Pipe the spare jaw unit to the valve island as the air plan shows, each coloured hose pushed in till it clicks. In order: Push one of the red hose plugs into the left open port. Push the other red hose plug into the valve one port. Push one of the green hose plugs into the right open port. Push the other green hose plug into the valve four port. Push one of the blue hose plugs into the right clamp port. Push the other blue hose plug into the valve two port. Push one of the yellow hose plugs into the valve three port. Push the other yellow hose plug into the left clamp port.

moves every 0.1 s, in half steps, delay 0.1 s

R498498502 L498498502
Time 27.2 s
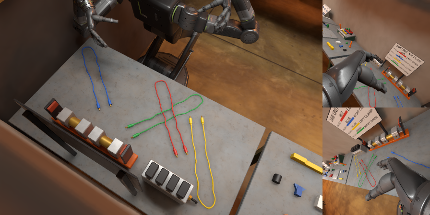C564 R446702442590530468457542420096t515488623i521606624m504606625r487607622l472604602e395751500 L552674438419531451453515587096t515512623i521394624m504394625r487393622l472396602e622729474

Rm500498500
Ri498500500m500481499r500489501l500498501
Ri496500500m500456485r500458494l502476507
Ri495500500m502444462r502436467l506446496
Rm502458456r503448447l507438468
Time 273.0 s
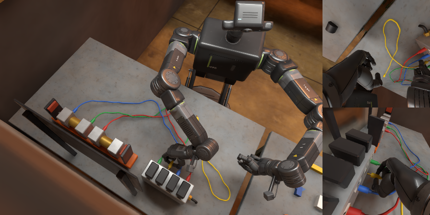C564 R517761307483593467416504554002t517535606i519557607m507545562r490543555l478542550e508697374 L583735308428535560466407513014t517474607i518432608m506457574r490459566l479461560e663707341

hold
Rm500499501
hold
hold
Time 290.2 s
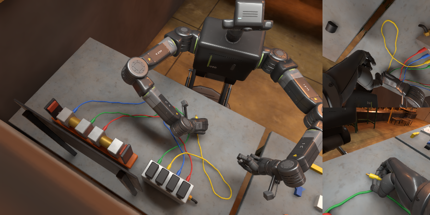C564 R552771363500591542600500499002t519532607i519554609m507544569r490540562l479539556e477700391 L583736308428535560466407513014t517474607i518432608m506457574r490459566l479461560e662706341

R500438502t500516490i504481487m500500497r500500497l500500498
R500422502t500511493i504484490m500500497r500500497l500500498
R498416502i503484490m500500497l500500498
R499424504m500500497r500501497l500501498e505460513
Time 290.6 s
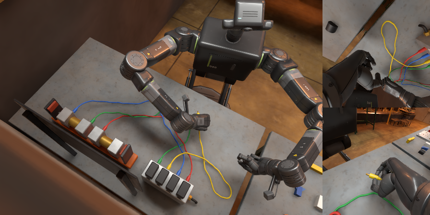C564 R552757363500591542600500499002t519532608i518555610m507544566r491540559l479540553e476693394 L583735308428535560466407513014t517474607i518432608m506457574r490459566l479461560e662706341

R498446502
R500472502
Rm500501499r499501499l500501499
hold
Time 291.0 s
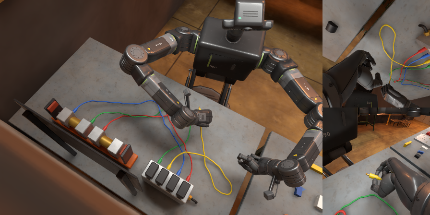C564 R552750363500591542600500499002t519532608i519555610m507544563r490541557l479541552e477689396 L583736308428535560466407513014t517474607i518432608m506457574r490459566l479461560e662706341

hold
R500526502r500502499l500501499
R501554504
R499576504
R498580502500498500500
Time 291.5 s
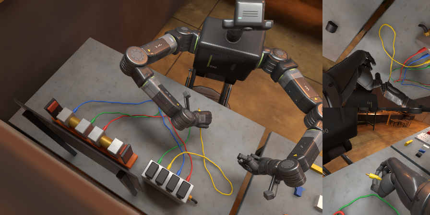C564 R552757364500591542600500499003t519532608i519555610m507545563r490543556l478542551e476694394 L583735308428535560466407513014t517474607i518432608m506457574r490459566l479461560e662706341

R500570502
R500554502
R498540502
R498532502t500508495i502487492
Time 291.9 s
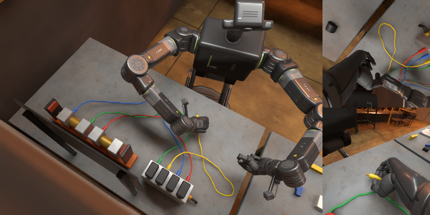C564 R552771364500590543600500500003t519532608i519555610m507545563r490543556l478542550e477700391 L583736308428535560466407513014t517474607i518432608m506457574r490459566l479461560e662706341

R500520502t500503499i501495498
Rt500499500i499500500
Rt500499500i500501501
Rt500498499i500502500
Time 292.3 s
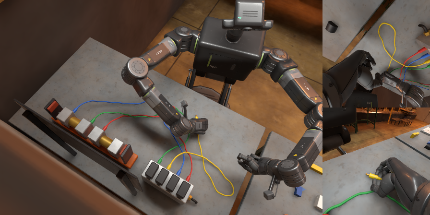C564 R552774364500591542600500500004t519531608i519556610m507545563r490543556l478542550e477702390 L583735308428535560466407513014t517474607i518432608m506457574r490459566l479461560e662706341

Rt500498499i500503500
Rt499494501i499508500m500500502r500499502l500499501
Rt498489500i498516499m500499506l501497503
Rt497484500i497523498r500498506l500498504
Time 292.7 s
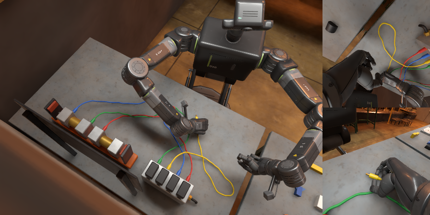C564 R552774363500591542600500500009t520527607i519559608m507545564r490542557l478542551e477702390 L583736308428535560466407513014t517474607i518432608m506457574r490459566l479461560e662706341

Rt496479505i495527498m499500506r500499504l501499506
R497502503t494479508i495524501m499500506l500499505
Rt494482508i497513503r500500502
Rt493485507i500497504r500500502l500500502
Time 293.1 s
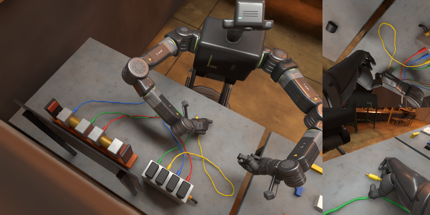C564 R553773363500591542600500500040t519512611i514590608m506544572r490541561l478539557e478701390 L583735308428535560466407513014t517474607i518432608m506457574r490459566l479461560e662706341

Rt492485505i501490503l501500502
R491512506i501491502r500500502
R489500507t490488502i501495501r500500502
R491484504t492497499i501495496r500499503
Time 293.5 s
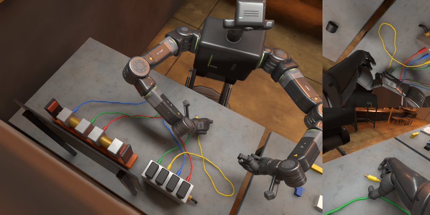C564 R553772363499591542600502500040t520508616i515583612m506544574r490541564l479539559e478700390 L583736308428535560466407513014t517474607i518432608m506457574r490459566l479461560e662706341

R493472495t497512491i502491496
R499462486t503519490i502488497r500500501
R501462479t504516492
R501470479t502509497
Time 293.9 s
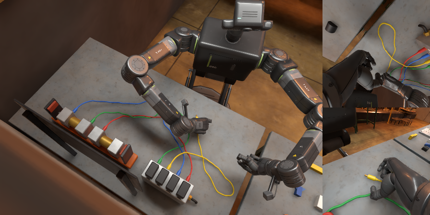C564 R552766361500591542600500500025t516518608i517572608m506544574r490540566l479539560e478698391 L583736308428535560466407513014t517474607i518432608m506457574r490459566l479461560e662706341

R501482485t501503499
R501490494
hold
Rt500501500i500499500
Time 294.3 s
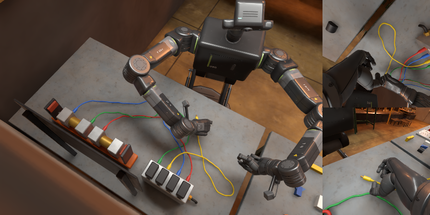C564 R552763358500591542600500500018t517523607i517569608m506544574r490540566l479539560e479697390 L583735308428535560466407513014t517474607i518432608m506457574r490459566l479461560e662706341

R498498502t500503499i501495498m500500499r500500499l500500499
Rt500501500i500499500m500500501r499500500l500501500
Rt500503499i500498499m501500500l500501500
Rt500501500i499502500m500500501r500500501l500500501
hold
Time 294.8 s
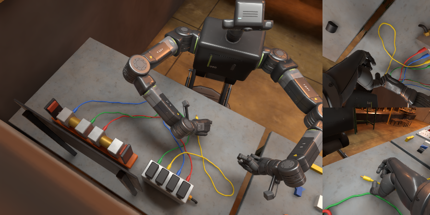C564 R552763358500591542600500500014t517526606i517566607m506544574r490540566l479540560e479697390 L583735308428535560466407513014t517474607i518432608m506457574r490459566l479461560e662706341

R498508511
R498526525
R497540533
R499542531
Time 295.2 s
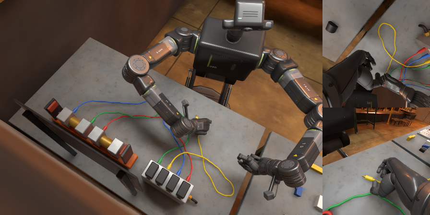C564 R552768362500591542600500500015t517526606i517568607m506544574r490540566l479539560e477699391 L583735308428535560466407513014t517474607i518432608m506457574r490459566l479461560e662706341

R499536521
R498530511
R499522504
R498510502500498500500
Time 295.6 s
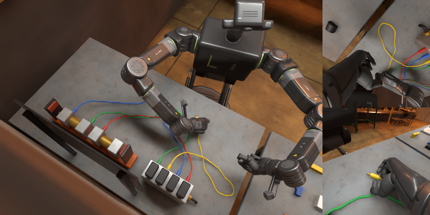C564 R551774364500591542600500500015t518526606i517568607m506544574r490540566l479539560e476702391 L583735308428535560466407513014t517474607i518432608m506457574r490459566l479461560e662706341

Ri500500501
Rt499504501i500496501
hold
R499506504i500496501
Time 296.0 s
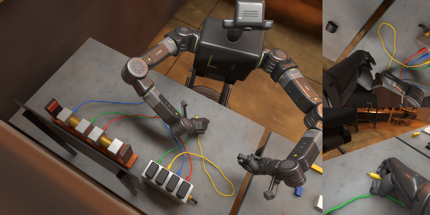C564 R551774364500591542600500500012t518527606i517566607m506544574r490540566l479539560e477702391 L583736308428535560466407513014t517474607i518432608m506457574r490459566l479461560e662706341

Rt499504500i500495500
hold
Ri500495500
Rt499502501i500496501
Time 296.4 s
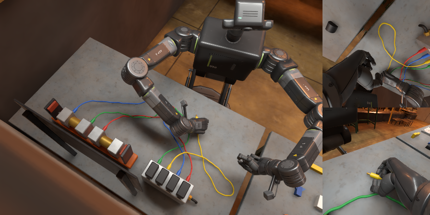C564 R552774364500591542600500500007t518531606i518561607m506543574r490540566l479539560e477702391 L583736308428535560466407513014t517474607i518432608m506457574r490459566l479461560e662706341

Rt499502501i500496501
Rt499503501i500496501
Rt500503498i501496498r500500499l500500499
Rt501513493i503488493m500500497r500500497l500500497
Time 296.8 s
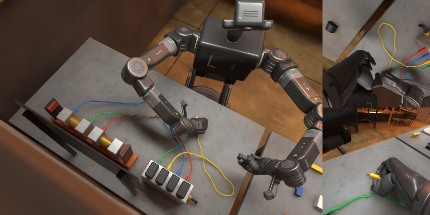C564 R552774364500591542600500500004t518532606i518559608m506543574r490540566l479539560e477702391 L583736308428535560466407513014t517474607i518432608m506457574r490459566l479461560e662706341

Rt502522487i504481486l501500497
R499496504t502524486i504479485m500500497r500500497
R499480504t502523487i502479486m500500497r500500497l501501497
R500462502m500500497r500500497
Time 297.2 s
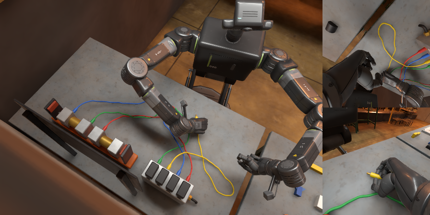C564 R551773364500591542600500500001t518534605i519557606m506544570r490540562l479539557e476702391 L583736308428535560466407513014t517474607i518432608m506457574r490459566l479461560e662706341

R500450502t503519489i504482489m500500497r500500497
R500438502t502515492i503485492m500500497r500500497l500500498
R500422502t501510495i502489495m500500497l500500498
R498418502i502490495m500500497r500501497l500500498
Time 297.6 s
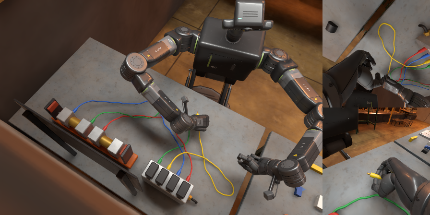C564 R551761364500591542600500501001t518534606i518558607m506544567r490540559l479540554e476695394 L583735308428535560466407513014t517474607i518432608m506457574r490459566l479461560e662706341

R498424502i502489494m500500497l500501498
R498446502
R500472502m500501498r499501499
hold
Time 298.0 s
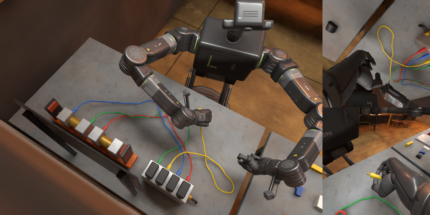C564 R551750364500591542600500501002t517534606i518558608m506544564r490541557l478541552e476690396 L583735308428535560466407513014t517474607i518432608m506457574r490459566l479461560e662706341

hold
Rr500502499l500501499
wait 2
R490498500494494499500 L474500514492506502500
R482498500486486501500 L445502527483512506500
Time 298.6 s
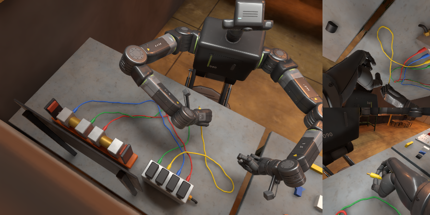C564 R551750364499591541600500502002t517534606i518558608m506545563r490543556l478542551e476690396 L582736308428535560467407515014t517474607i518432608m506457574r490459566l479461560e662706341

R471498500478478503500 L417504539476518510500
R468498503474472504500e493488514 L403504545472520511500
R464496502472470504500e491488516 L394504549470522513500
R463498500474468504500e491488516 L394504549469522515500
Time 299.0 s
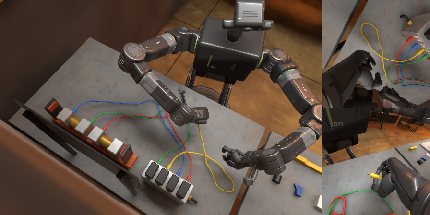C564 R544750363491597524598504519002t517534606i518558608m506545563r490543556l478542551e474688399 L563737317434542563477410536014t517474607i518432608m506457574r490459566l479461560e655706339

R463498500476468503500e489496515 L398506546471522517500
R465498500477468505500 L402506545471522517500
R465498500477468505500 L417506539476518514500
R465498500477466505500 L439502530482512512500
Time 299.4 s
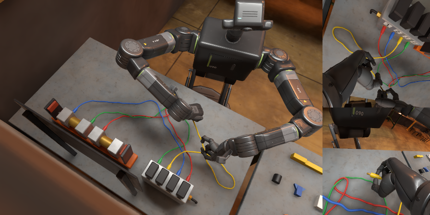C564 R536750362485599505591512540002t517534606i518558608m506545563r490543556l478542551e472688402 L543739325439547564494417556014t517474607i518432608m506457574r490459566l479461560e645707337

R463500500477466507500 L469500517492506508500
R463500500479466507500 L489498507
R465498500481466508500
R463498498481464508500 L502498502500500500500
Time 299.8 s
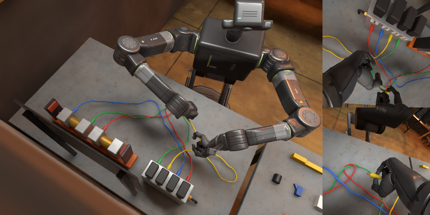C564 R528750361482597486578523558002t517534606i518558608m506545563r490543556l478542551e469688406 L539739327439548564498419559014t517474607i518432608m506457574r490459566l479461560e643707337

R463500498481464508500
R461500501483464508500
R463500500484464510500
R461500499486464509500
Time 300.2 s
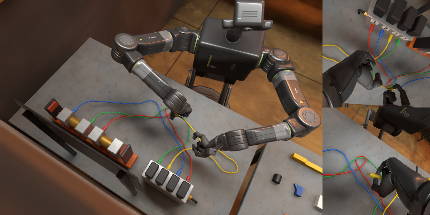C564 R520751360482593469559535572002t517534606i518558608m506545563r490543556l478542551e466688410 L539739327439548564498419559014t517474607i518432608m506457574r490459566l479461560e643707337

R460500497486462511500
R461500499488462511500e490498519
R463498498488462511500
R460498497491464512500
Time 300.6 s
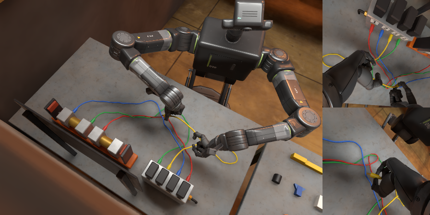C564 R512751359486589456536546581002t517534606i518558608m506545563r490543556l478542551e463688414 L539739327439548564498419559014t517474607i518432608m506457574r490459566l479461560e643707337

R460500497491462512500
R458500497493462514500
R460500497493462514500
R460498497495462513500
